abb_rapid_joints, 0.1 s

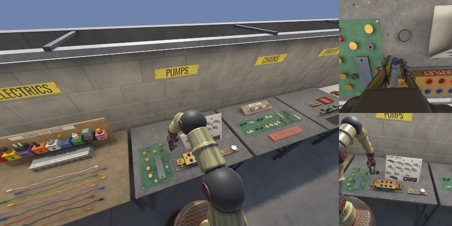R joints -20 37 33 80 0 29 -1, 604 207 88, 1 0 -100, 36 -93 0, 22. Torso joints 414. Base. Camera 63 201 1056, 72 5 -69, 7 -100 0
MoveAbsJ [-19.7,36.9,33.3,79.9,0.3,29.0,-1.4], vmax, fine, tool0;
g_MoveTo 22.1;
Set_torso [413.8];
Set_base [0.0,0.0,0.0];

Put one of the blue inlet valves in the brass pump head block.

MoveAbsJ [-15.3,33.3,35.0,84.1,-0.4,27.2,-5.2], vmax, fine, tool0;
g_MoveTo 17.7;
Set_base [0.0,-0.1,0.0];
